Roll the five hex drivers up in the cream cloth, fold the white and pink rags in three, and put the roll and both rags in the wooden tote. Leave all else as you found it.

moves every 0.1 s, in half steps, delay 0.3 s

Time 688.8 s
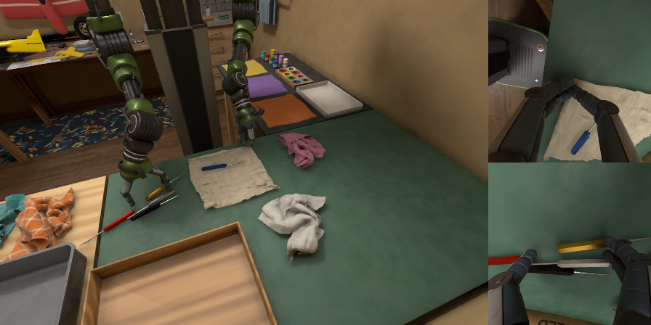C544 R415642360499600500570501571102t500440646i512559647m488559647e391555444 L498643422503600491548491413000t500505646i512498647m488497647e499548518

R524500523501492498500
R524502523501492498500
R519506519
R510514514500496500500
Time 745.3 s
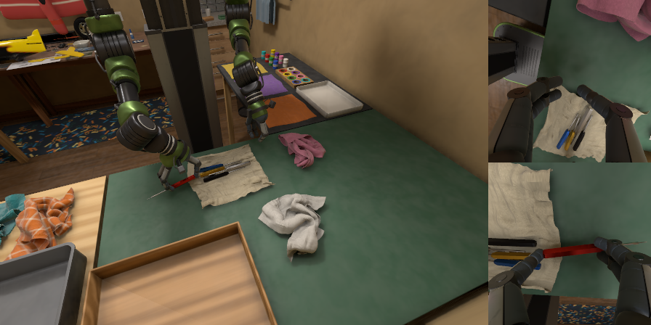C544 R446636368498600499415498448076t500453645i512544646m488549646e396553433 L508633420500600500554500416022t500520645i512481647m488481646e491549516

R597498568500512500500
R597498568498512499500
R597498568498512499500
R588500563498512499500
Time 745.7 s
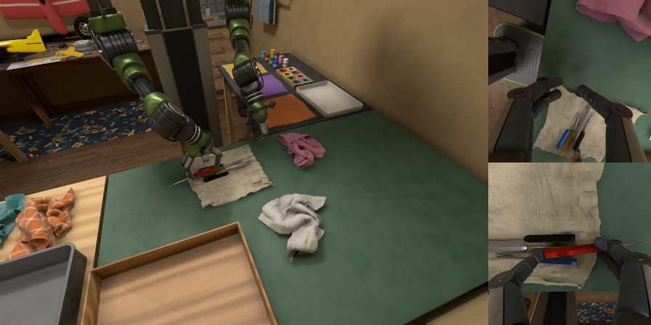C544 R462636379497600499411497454076t500453645i512544646m488549646e397554437 L508633420500600500554500416022t500520645i512481647m488481646e491549516

R580504556501510498500
R565510544500508500500
R553516536500508500500
R539518527
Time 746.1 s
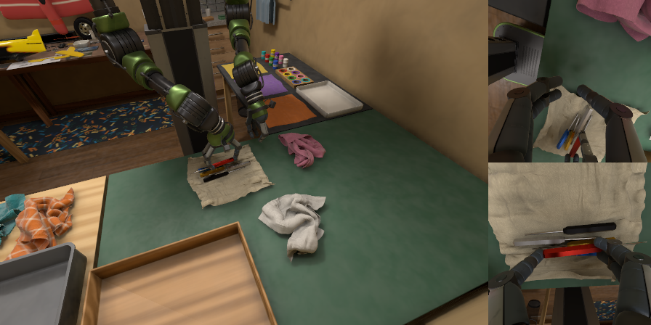C544 R478636390496600498408496460076t500453645i512544646m488549646e400553437 L508633420500600500554500416022t500520645i512481647m488481646e491549516

R529518521500504500500
R515518512
R507516505
R501514503
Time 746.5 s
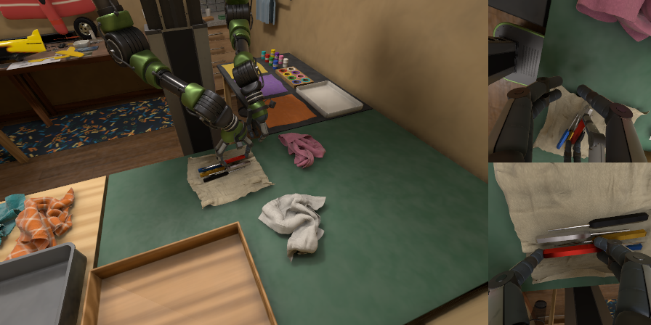C544 R487639395496600498407495464076t500453645i512544646m488549646e405553436 L508633420500600500554500416022t500520645i512481647m488481646e491549516

R499510502
R499506502
hold
hold
